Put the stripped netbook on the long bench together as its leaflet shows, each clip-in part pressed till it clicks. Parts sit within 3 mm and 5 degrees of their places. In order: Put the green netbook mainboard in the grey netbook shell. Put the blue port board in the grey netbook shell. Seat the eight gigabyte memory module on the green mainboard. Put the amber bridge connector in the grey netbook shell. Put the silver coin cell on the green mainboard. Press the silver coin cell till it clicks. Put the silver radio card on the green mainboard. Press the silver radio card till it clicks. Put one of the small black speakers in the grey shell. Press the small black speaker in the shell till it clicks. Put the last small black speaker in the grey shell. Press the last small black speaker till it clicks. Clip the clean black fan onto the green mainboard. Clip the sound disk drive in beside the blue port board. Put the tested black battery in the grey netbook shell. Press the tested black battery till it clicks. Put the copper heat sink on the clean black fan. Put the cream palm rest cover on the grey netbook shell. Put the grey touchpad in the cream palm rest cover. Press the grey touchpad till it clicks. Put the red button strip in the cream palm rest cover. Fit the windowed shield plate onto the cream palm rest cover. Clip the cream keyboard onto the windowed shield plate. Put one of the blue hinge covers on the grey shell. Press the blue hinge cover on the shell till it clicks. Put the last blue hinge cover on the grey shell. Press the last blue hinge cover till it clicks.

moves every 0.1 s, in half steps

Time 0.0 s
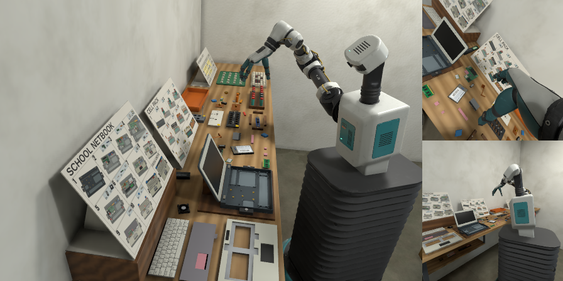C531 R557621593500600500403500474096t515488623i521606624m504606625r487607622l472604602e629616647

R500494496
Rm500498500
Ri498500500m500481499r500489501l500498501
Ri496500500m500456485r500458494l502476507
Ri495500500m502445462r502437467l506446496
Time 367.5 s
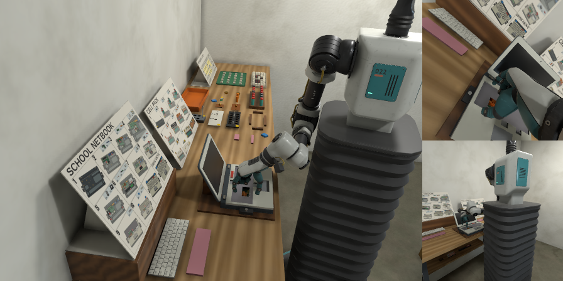C531 R540684477499600501401499512048t515503625i515590625m506543575r491540566l479539559e604646544

R486380492
R469382486
R439418474
R410458465
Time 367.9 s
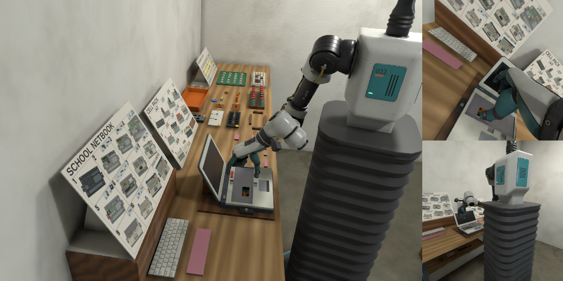C531 R533665474499600500401499512055t515498624i515595625m506543575r491540566l479539559e588646541

R388486458
R378494454500502500500
R380494453
R390494456
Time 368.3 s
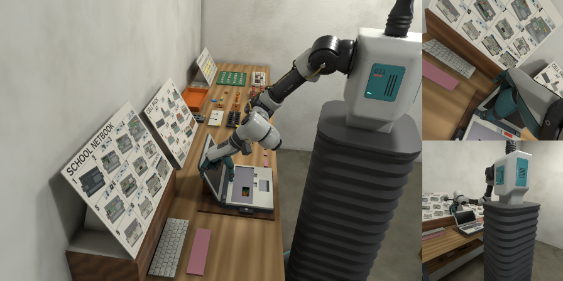C531 R510665466499600501401499512055t515498624i515595625m506543575r491540566l479539559e556634540

R399496459500502500500
R404502461
R419524466
R437552474
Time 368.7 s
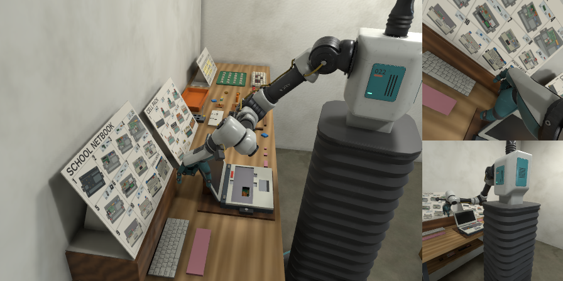C531 R492667459500600501401500514055t515498624i515595625m506543575r491540566l479539559e547631531

R464584484
R485604493
R501602497
R506586500
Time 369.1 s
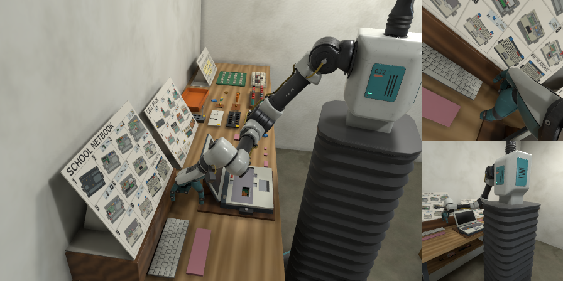C531 R489685458500600501401500513055t515498624i515595625m506543575r491540566l479539559e555639525

R506556500
hold
R504504499
hold
hold
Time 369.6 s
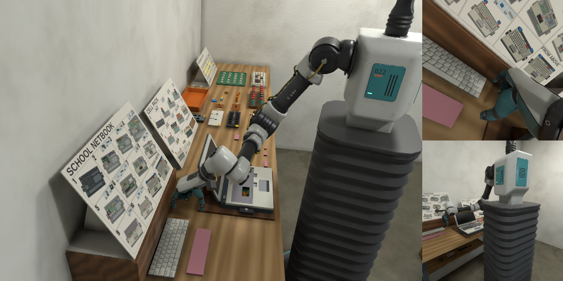C531 R489690458499600501401499513055t515498624i515595625m506543575r491540566l479539559e558642523

hold
hold
R502496499
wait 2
R500522500
R498546501498500501500
R500562500
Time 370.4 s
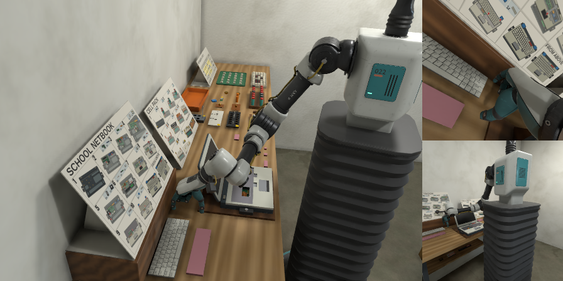C531 R489694458499600500401499513055t515498624i515595625m506543575r491540566l479539559e560643522

R501554497
R507532491
R512512485
R517498483
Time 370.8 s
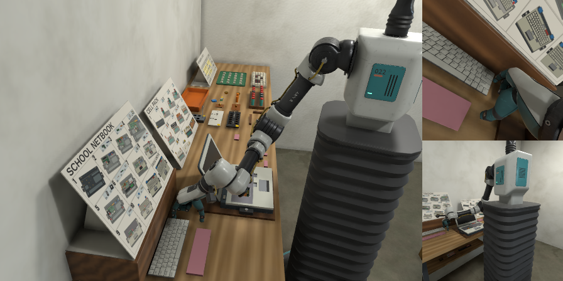C531 R489702457499600500401499513055t515498624i515595625m506543575r491540566l479539559e563645519

R522498483
R526498484
R526496484
R526496484
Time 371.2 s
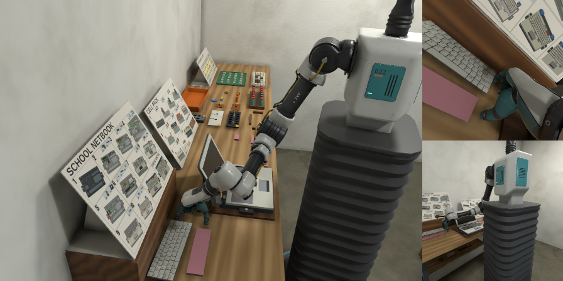C531 R494702454499600500401499513055t515498624i515595625m506543575r491540566l479539559e566647517

R524496485
R526498484
R526498484
R526498484
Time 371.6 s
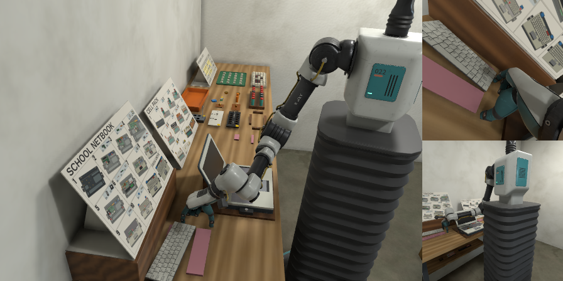C531 R497702452499600500401499513055t515498624i515595625m506543575r491540566l479539559e570648514

R524498485
R515496490
R509496495
hold
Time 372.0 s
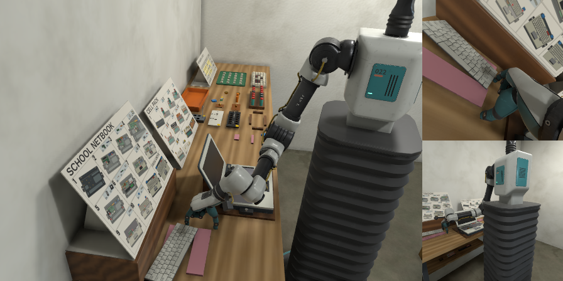C531 R501702449499600500401499513055t515498624i515595625m506543575r491540566l479539559e572649513

hold
hold
R502478499
R500456500
R494428507500504500500
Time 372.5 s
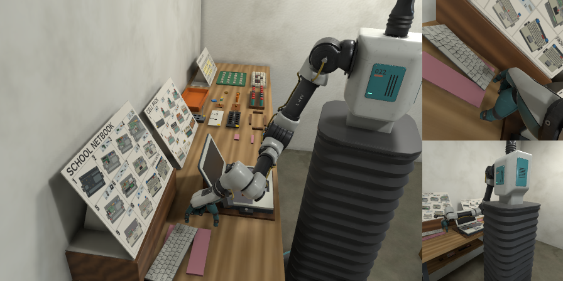C531 R501697449499600500401499513055t515498624i515595625m506543575r491540566l479539559e571649514

R485416516502512499500
R469432531502524499500
R458462541502530499500
R468486533500524500500
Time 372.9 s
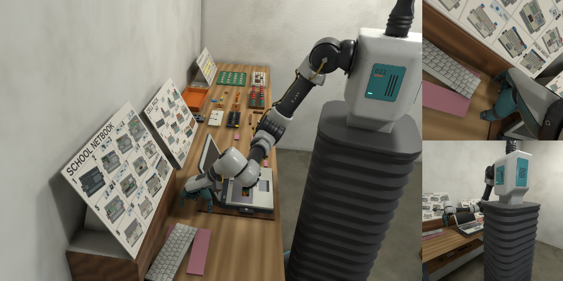C531 R495687455499600500404499528055t515498624i515595625m506543575r491540566l479539559e564646516

R484494514500512500500
hold
hold
hold
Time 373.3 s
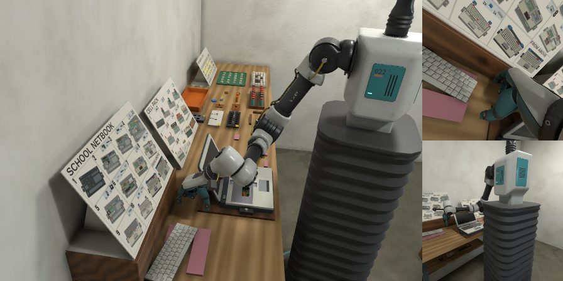C531 R494687456499600500405499531055t515498624i515595625m506543575r491540566l479539559e562645517

R502496499 B503502500
B511509499
B523518499
B534525498
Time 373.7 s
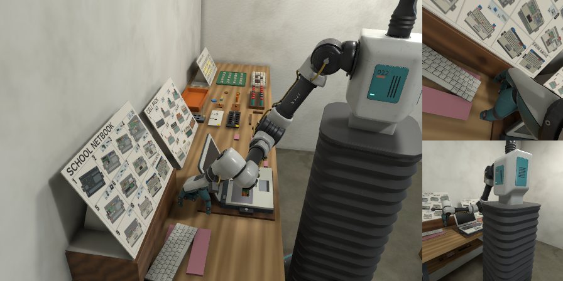C531 R495686450499600500405499531055t515498624i515595625m506543575r491540566l479539559e563645511

B541530498
B542532497
B539530498
B530523498
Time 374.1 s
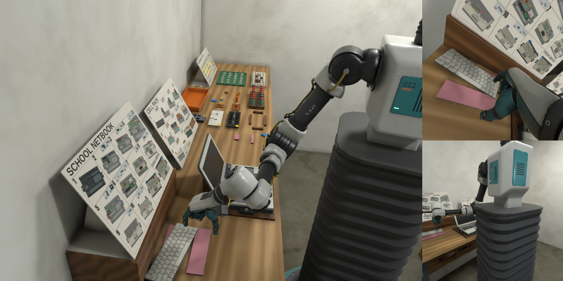C531 R501687428499600501405499531055t515498624i515595625m506543575r491540566l479539559e569645492

B520515499
hold
hold
hold
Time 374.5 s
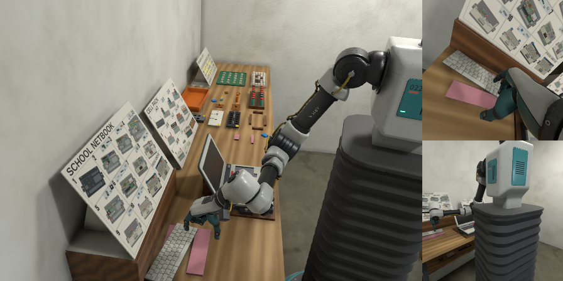C531 R501687427499600500405499532055t515498624i515595625m506543575r491540566l479539559e570644487

hold
hold
hold
hold
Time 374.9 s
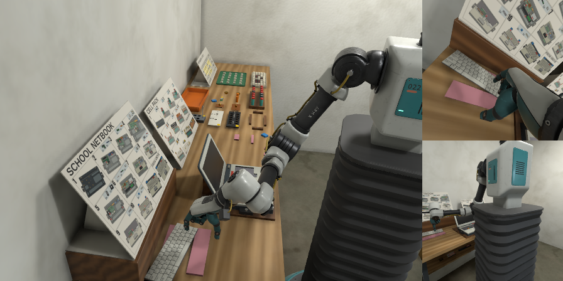C531 R502686426499600500405499532055t515498624i515595625m506543575r491540566l479539559e570645486

hold
hold
hold
hold
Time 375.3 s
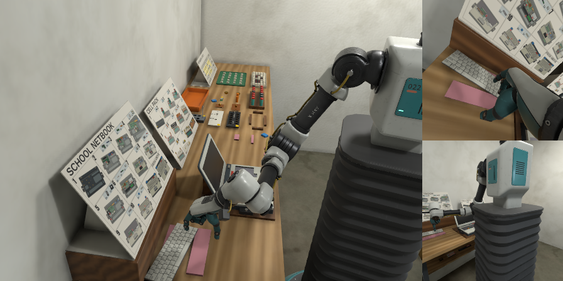C531 R501687426499600500405499532055t515498624i515595625m506543575r491540566l479539559e570645486

R481496494
R457498488
R429498482
R418502479
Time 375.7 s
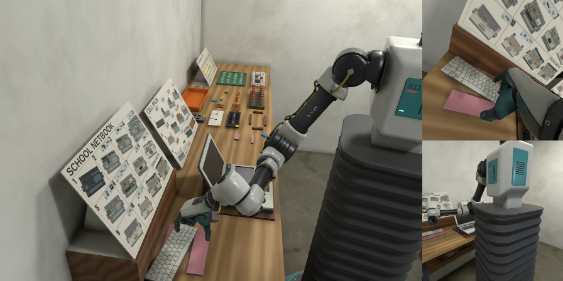C531 R493687424500600500405499532055t515498624i515595625m506543575r491540566l479539559e566643483

R424506479
R443510485
R471508492
hold
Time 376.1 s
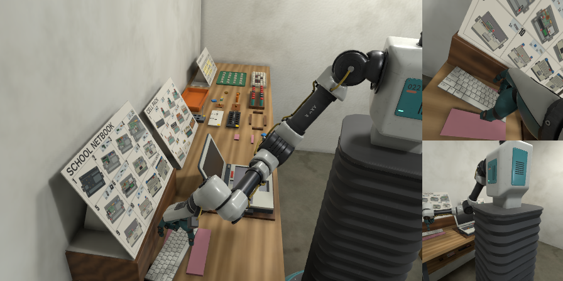C531 R482689422500600500405500532055t515498624i515595625m506543575r491540566l479539559e561640474

R502496499
hold
hold
R493510498
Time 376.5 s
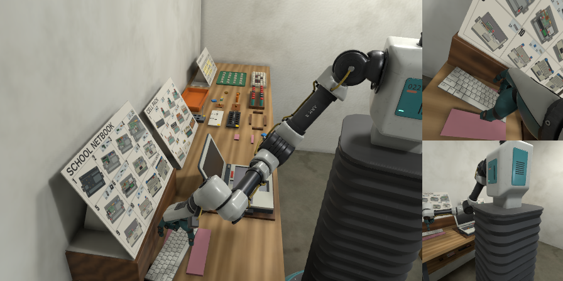C531 R483689422499600500405499532055t515498624i515595625m506543575r491540566l479539559e561640474

R487526499
R487544499
R493554498
R500550500
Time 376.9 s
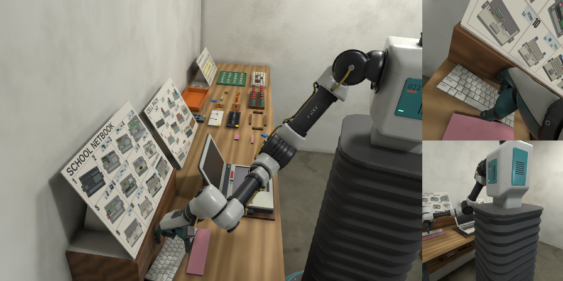C531 R480698421500600500405500532055t515498624i515595625m506543575r491540566l479539559e562640470

R503538501
R501518502
hold
hold
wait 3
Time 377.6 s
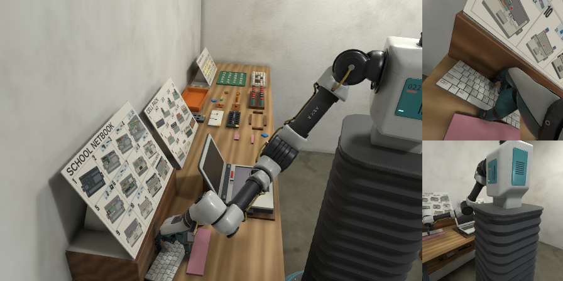C531 R480702421499600500405499532055t515499624i515595625m506543575r491540566l479539559e563641468

hold
R503496501
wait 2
R504496499501500502500t500505500i500494500
hold
Rt500501500i500499500
Rt500504501i500495501m500500499r499500499
Rt500510501i500489501m500500497r499500497l500500498
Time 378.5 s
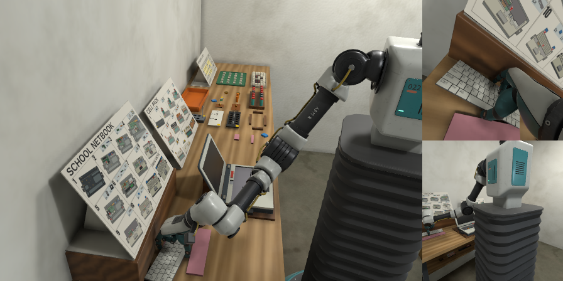C531 R480702421499600501405498532052t515501624i515592625m506543574r490540566l479539559e563641468

Rt501515501i501485501r500500497l500500497
Rm500500497r500500497
Rt501515500i501486500m500500497r500500497l501501497
Rm500500497r500500497
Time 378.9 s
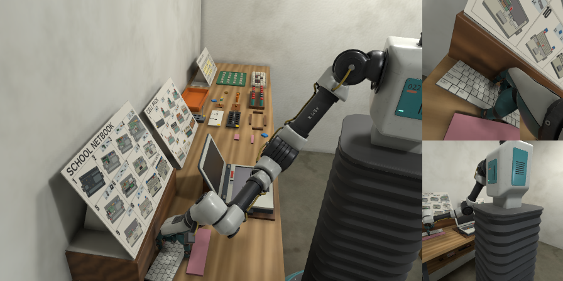C531 R480702421499600501405498532049t515502625i515590626m506543570r490540562l479539556e563641468

R503486501m500500497r500500497l501501498
R503464501m500500497r500501497l500500498
R509434495500496500500
R519406482500490500500m500500497r500501498l500500498
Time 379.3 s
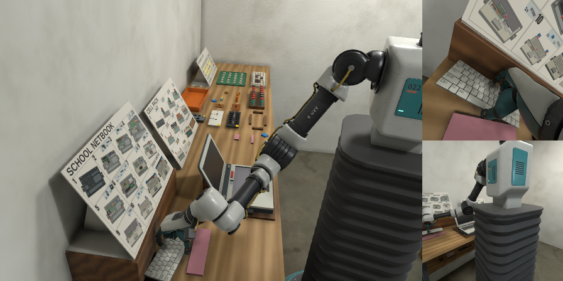C531 R480697421499600500405498531049t515502625i515590626m507543567r490541559l479540553e563641471

R541400461500478500500
R566412437500464500500
R589432418500452500500m500501498r499501499l500501499
R597442411500448500500
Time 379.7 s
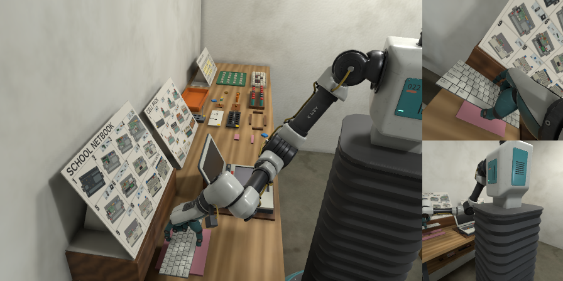C531 R491681411498600500401498511049t515502625i515590626m507544564r490541557l479540552e565642473

R597442406500446500500
R594442408499446498500t500514500m500501499r500501499l500501499
R594442408499446498500
R594442409500446500500
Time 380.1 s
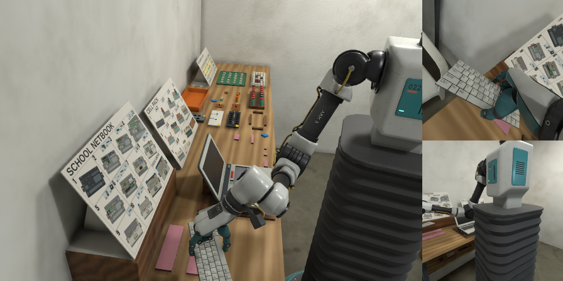C531 R509670393499600499403498476050t515502625i515590626m506545563r490542556l478542551e575646465

R594442409500446500500
R596444409500446500500
R596442409499446498500
R596444409499446498500
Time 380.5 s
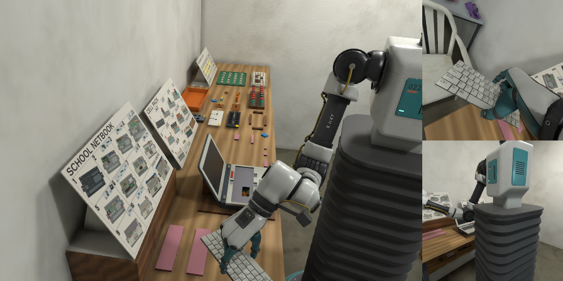C531 R526660376499600499417499444050t515502625i515590626m506545562r490542556l478542551e586647451

R586446417498450501500
R576454429498456501500
R555466452500470500500
R531480475499484498500
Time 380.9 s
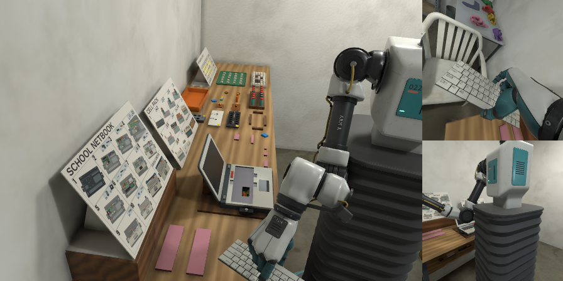C531 R541652362499600499437498423050t515502625i515590626m506545562r490542556l478542551e595643439

R511492494
hold
hold
hold
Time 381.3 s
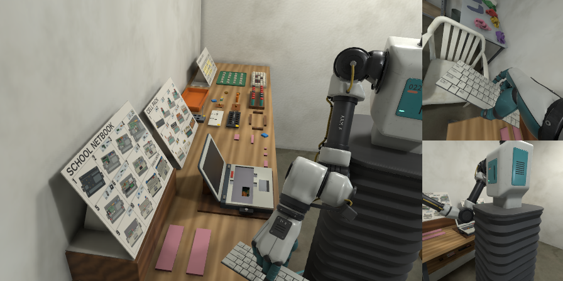C531 R542651361499600498438498421050t515502625i515590626m506545562r490542556l478542551e595643438

B499501495
B498502487
B497504477
B495505468
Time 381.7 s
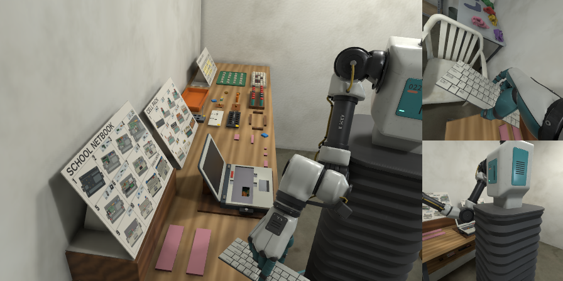C531 R539651365499600498436498424050t515502625i515590626m506545562r490542556l478542551e595643440

B493507458
B492509449
B491510442
B490511436
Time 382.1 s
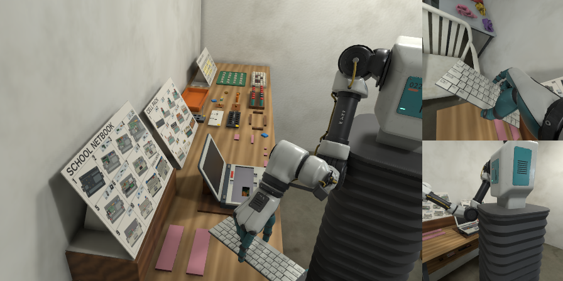C531 R531651383499600498426498433050t515502625i515590626m506545562r490542556l478542551e597643449

B489512429
B488513423
B488514419
B488514417
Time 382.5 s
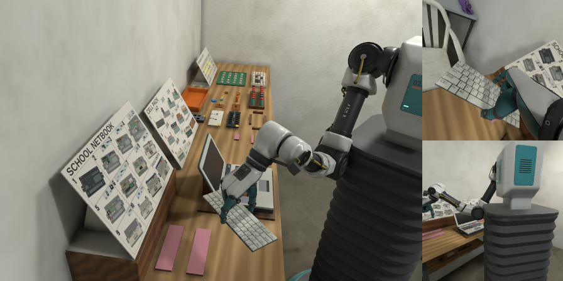C531 R524651412499600498413498451050t515502625i515590626m506545562r490542556l478542551e603643463

B487515414
B487515414
B487515414
B488514417
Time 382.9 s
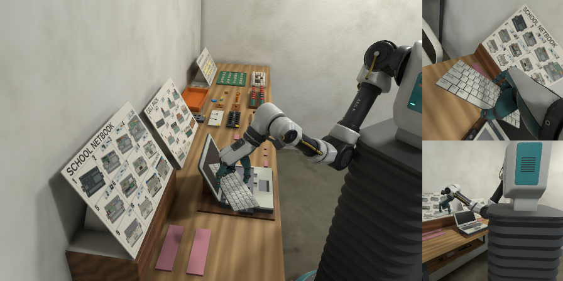C531 R524651447499600499404498473050t515502625i515590626m506545562r490542556l478542551e612643477

B488514419
B488514422
B489513427
B490511435
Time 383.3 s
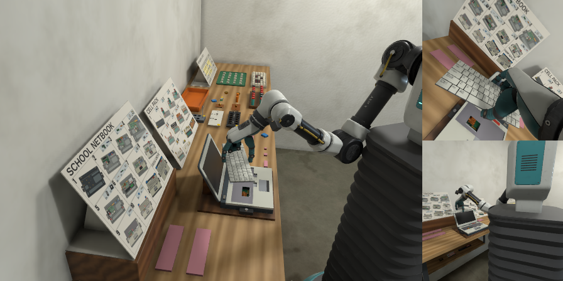C531 R530651478498600499400498496050t515502625i515590626m506545562r490542556l478542551e623643487

B491510442
B492508449
B493507457
B495505466
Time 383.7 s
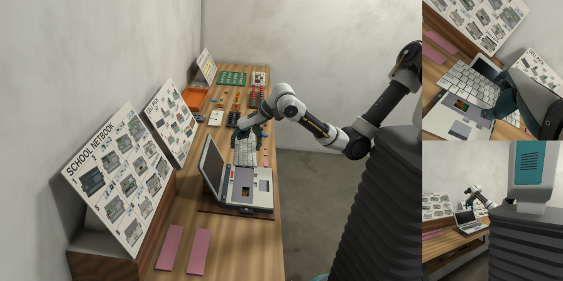C531 R539651497498600499401498511050t515502625i515590626m506545562r490542556l478542551e632643493

R501496497502500499500 B496504475
B498503485
R499496498
hold
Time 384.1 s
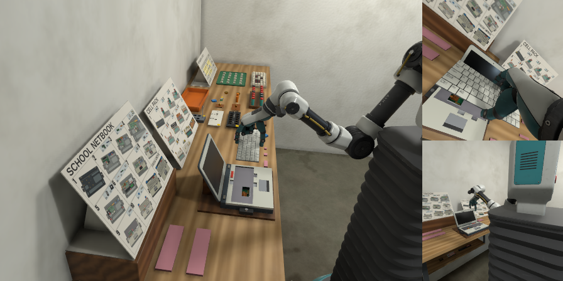C531 R542651503498600500401498516050t515502625i515590626m506545562r490542556l478542551e635643494

hold
hold
hold
hold
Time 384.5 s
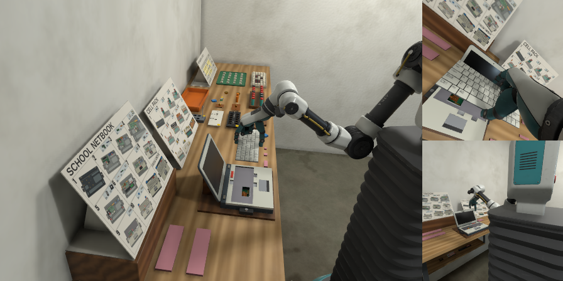C531 R542651503499600500401499516050t515502625i515590626m506545562r490542556l478542551e635643494

R498524490500498500500
R494556483500496500500
R494596485
R497618493
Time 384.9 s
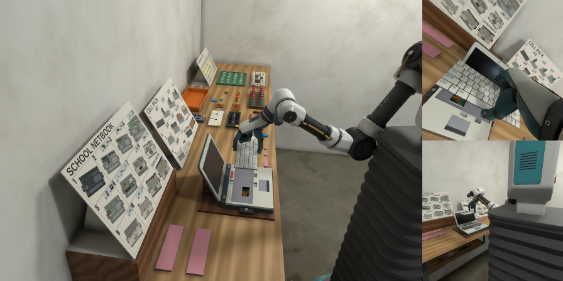C531 R541661501499600500401499514050t515502625i515590626m506545562r490542556l478542551e638644493

R501630497
R504630499
R504608499
R502582499
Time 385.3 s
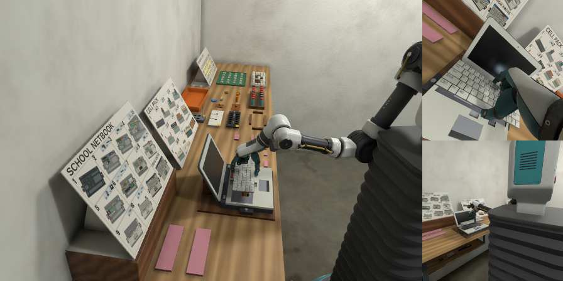C531 R541685501499600500401499514050t515502625i515590626m506545562r490542556l478542551e644647495

R502544499
hold
hold
hold
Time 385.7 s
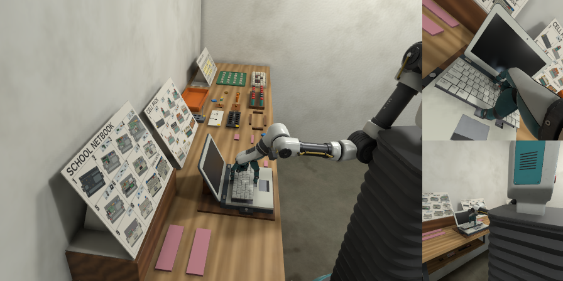C531 R541691501499600500401499514050t515502625i515590626m506545562r490542556l478542551e645648495

R501504497
R500512496503500501500
R500512496
hold
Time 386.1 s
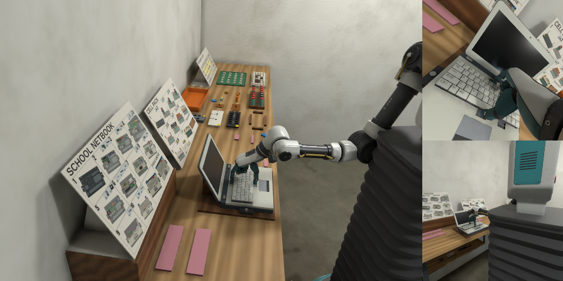C531 R541693501498600501401498514050t515502625i515590626m506545562r490542556l478542551e645648494

hold
hold
R502498499
R502500499498502501500
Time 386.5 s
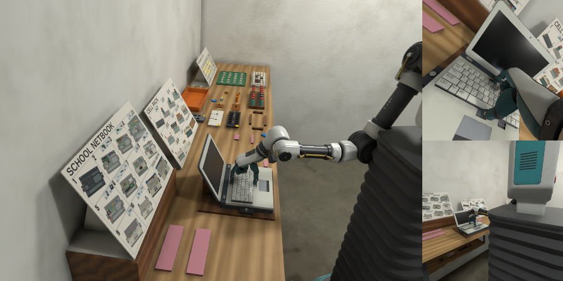C531 R541693501498600501401498514050t515502625i515590626m506545562r490542556l478542551e645648494

R502504499
R502506499
R502508499
R502506499
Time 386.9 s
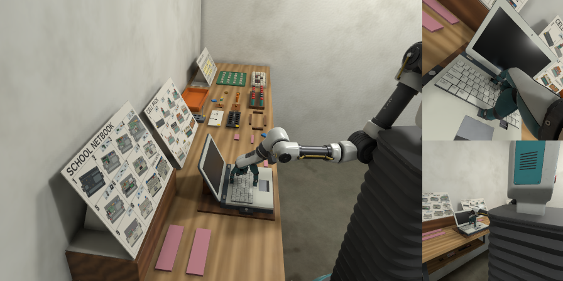C531 R540695501498600500401498515050t515502624i515590626m506545562r490542556l478542551e645648495

R502504499
R502496499
hold
hold
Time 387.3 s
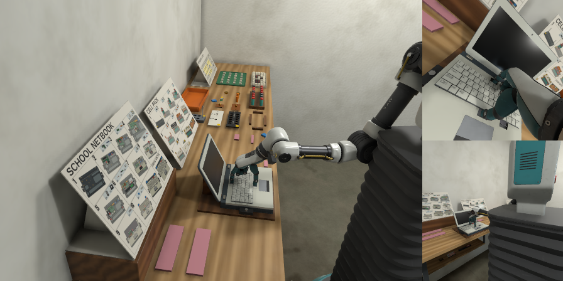C531 R541695501498600500401498515050t515502624i515590626m506545562r490542556l478542551e645648495

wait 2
Rt501515500r500501500
Rt501508500i500493500
Rt500501500i500499500r500499500
Rt500498500i500502500r500499500
Rt500497500i500503500
hold
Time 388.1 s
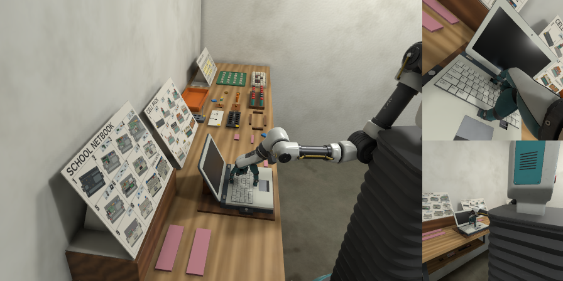C531 R540695501498600500401498515054t515500624i515593625m506545562r490542556l478542551e645648495

hold
R503492497
R505480496499498498500t500498500
R505476496
R503482497499498498500t500498500
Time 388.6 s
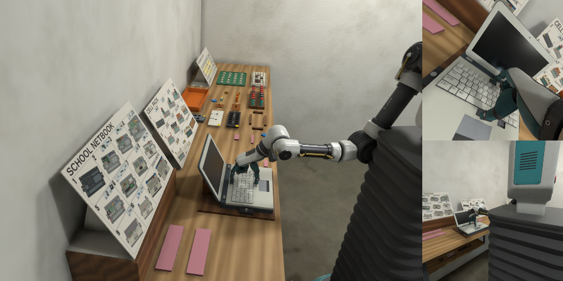C531 R541692501499600500401499514056t515498624i515593625m506545562r490542556l478542551e645648495

Rt500501500i500501500m500499504r500499504l501498502
Rt500501500m500498507l501498505
R502496499i500501500m500498507r500497504l500499504
Rt500505500i500495500m500500508r500499507l500499507
